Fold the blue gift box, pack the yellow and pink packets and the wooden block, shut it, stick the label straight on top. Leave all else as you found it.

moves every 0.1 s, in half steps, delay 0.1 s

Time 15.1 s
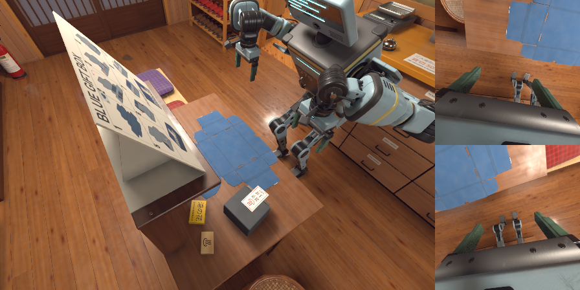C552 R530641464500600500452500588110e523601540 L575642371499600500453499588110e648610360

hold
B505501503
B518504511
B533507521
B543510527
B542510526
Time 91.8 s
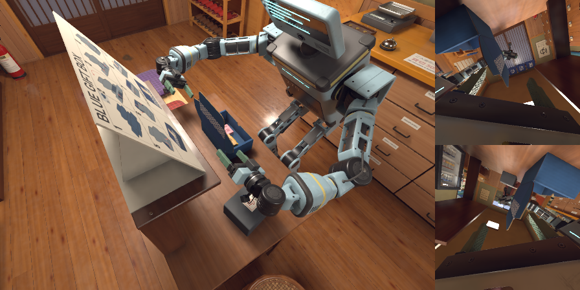C552 R462649437552508415567557547089e491650536 L508650362447509584428443461088e609655344

hold
hold
hold
hold
hold
R511500474 L490500515
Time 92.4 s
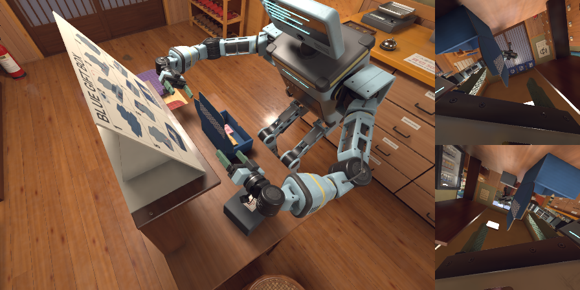C552 R462649437552508415567557547089e490650535 L508649362447509585428443461088e608655343

R520500450500498500500 L479500527e485516511
R520500453 L479502527e484520513
R511500474 L488500518500498500500e493514507
R506500487 L494498513e495510504
R508500491 L495498511e495510504
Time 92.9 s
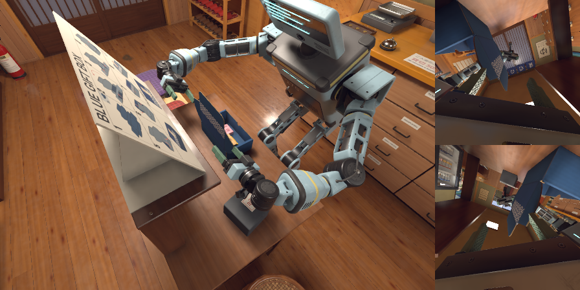C552 R465649429553509416567557548089e490651530 L505650366447509584428443461089e606658345

R512500494 L498500513
R517500497 L505498518
R523500499 L510498521
R527500499 L512500525
R533502498499502497500 L513502531503498499500
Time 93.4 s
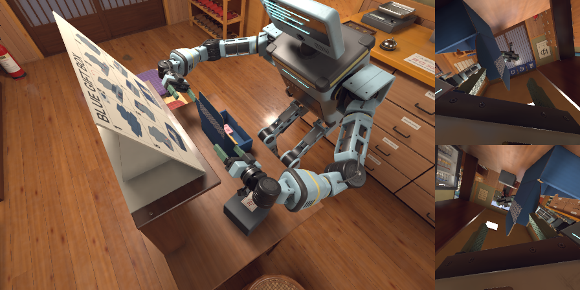C552 R467649430554509416566557549089e490651533 L506649368447510584428443461089e608660345

R537506496501502496500 L512506535505498496500
R540506491504502491500 L510508538506498492500
R539508486509504487500 L507508539509498487500
R539510478512504482500 L499508543512496482500
R536512472513504477494 L491510545515496479495
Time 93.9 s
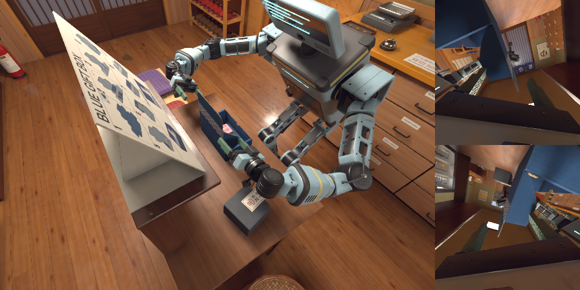C552 R477650429554509416570551550089e491652539 L510650377447509584425449458088e613662344

R530514467516504472500 L483514542515496474500
R524516465519504469471e497494486 L479516537519496469473
R524518468519504469500e497494486 L485518536520496468500
R525518474519504469463e498498489 L488518535519496469463
R524516475516504472500 L488516531516496472500e490514508
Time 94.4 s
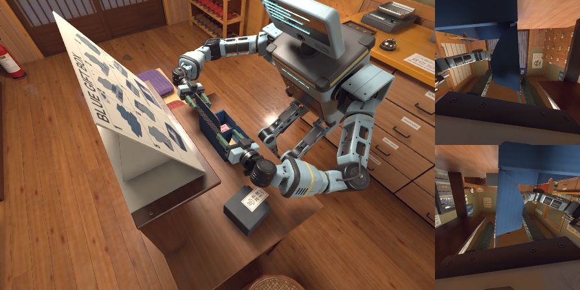C552 R486654421554509416582520554050e491652536 L506654388447509584416480449050e611663345

R519510476514504476472 L488512528516498477472e487520513
R510506478511502484500 L485508521511498484500e485514511
R504504481507500490491 L484504513505498489480
R497502483503500495485 L484502506
R496502485 L485502504
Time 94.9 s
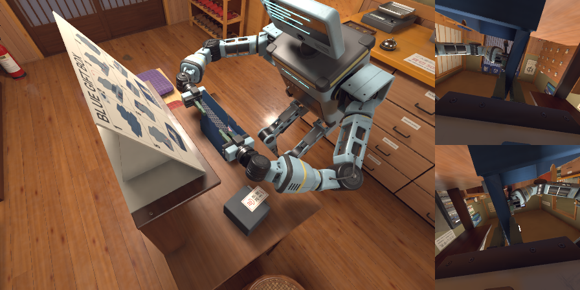C552 R489656416554509416584501554011e490652533 L503656393446509584416499446008e608666347

R498502489 L489502505500500500500
R506502492 L496502509
R509502494 L501502513
R511502495499504502510 L503502514500500500510
R511502495500504500508 L503502514500500500509
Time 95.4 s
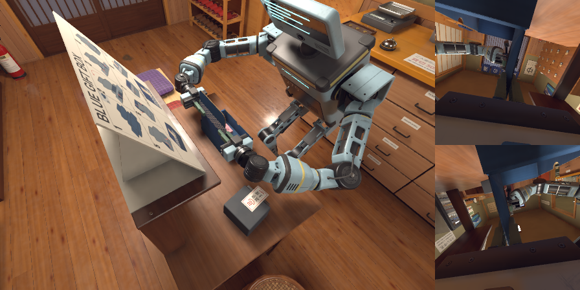C552 R488656415555509417583500555008e490652532 L502656393447509584415500447007e607666347

R507500500500504500515 L503502507500498500515
R503500509 L510500500
R505500518500502500533 L517500497500500500529
R505500525 L525500493
R505500532500500500530 L531500490499500502529
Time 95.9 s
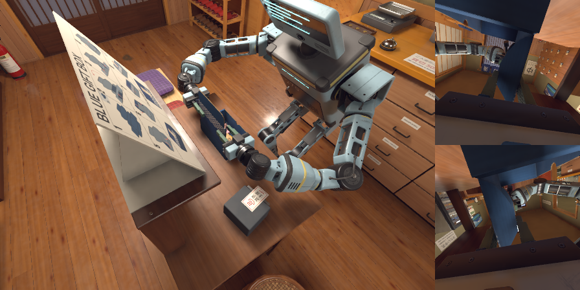C552 R490656417553509416585500553044e491652535 L504657394447509584415500447045e609666346

R501500537 L533498484
R493500542 L535500478500500500500
R477500555 L541500455
R462496569501500503481e508488544 L541502433498500499476
R471472567503500514500e507468546 L523514435488500492500
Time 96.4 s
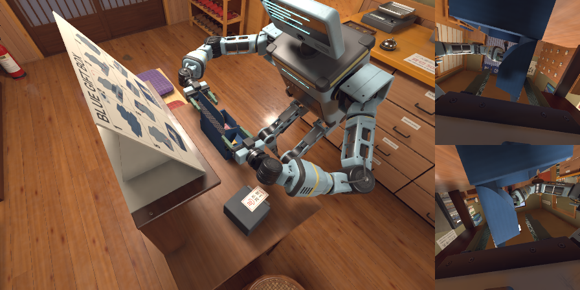C552 R488656429553509416585500553072e493651547 L515656386447509584416500446074e621666343

R488448553507500529471e509448547 L499524448479500485460
R510434528518508549500 L487528462474500485460
R523430509528516565475 L482530473474500485460
R528428495529520574500 L481532478477500484500
R524432490527524574478 L481532478477500484460
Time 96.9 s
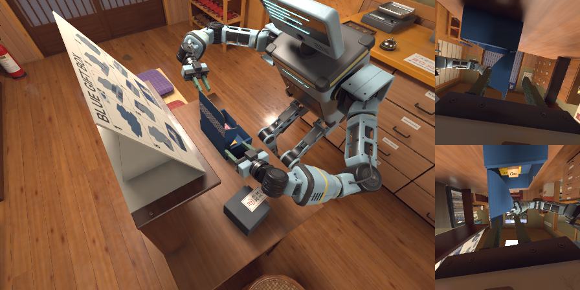C552 R487643439540535416584523550021e495636556 L514662375449529581416500446058e618660342

R520444475517526570500 L482528480477500487460
R517454458508524566500e516406477 L485524483479500488470
R513466449500522560500e515412467 L481526492484500491500e478480504
R512476447494520552500e513430463 L474528506
R509484448489518544500e503458453 L471528517
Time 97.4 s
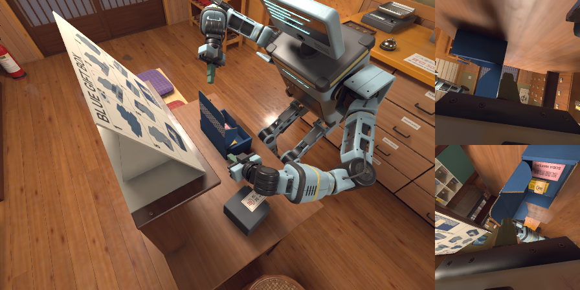C552 R493630431491556418565566538000e499610553 L510670371454549574415500447000e611654342

R507486447488516543500e490486440 L470530523
R509484441487518547500e477512424 L469528527
R511480435485520550500e474526404 L469532535
R513478431485520550500 L468532539
R514482420485520550500 L468530551
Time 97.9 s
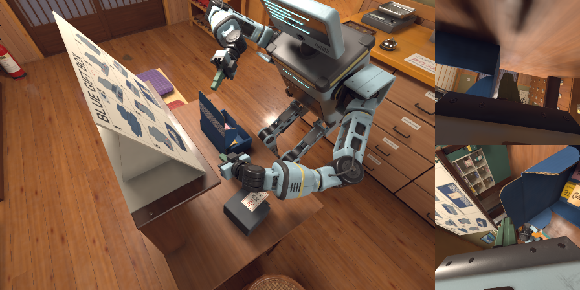C552 R497626415457536417536591521000e496607535 L501678378454550573415500447000e603657346

R513488407485518546500 L469528556
R506502400490512529500e515508379 L480518540
R499512407495506514500
R498508443
R499504480
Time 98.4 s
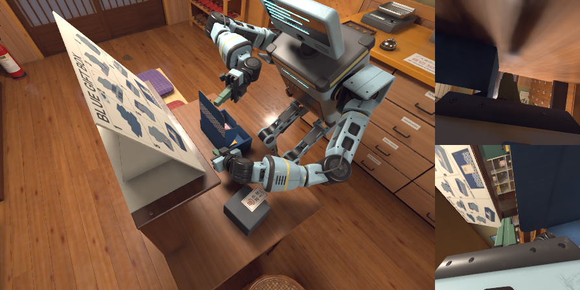C552 R499625391439510421507599508000e498609503 L495684388454550573415500447000e598660350

hold
hold
L500502500
hold
R497500501
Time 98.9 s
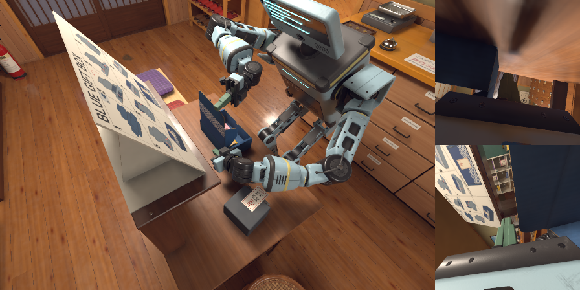C552 R499625389439510421506599508000e499610501 L495683388453550573415500447000e598660350

L500502500
hold
hold
hold
R491508503500498500500 L500504524498498499500
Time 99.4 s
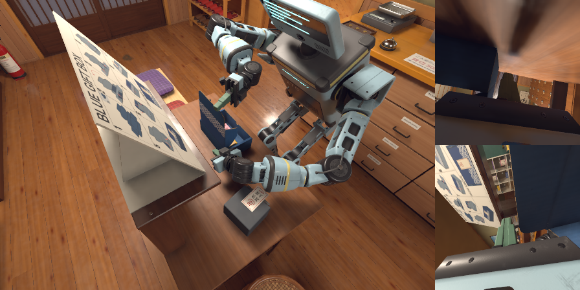C552 R499625389439510421506599508000e499610501 L495684388454550573415500447000e598661350

R487514505 L500508546
R494516508500498500500 L499508536
R509514508 L499502512
R519512511
R526510515
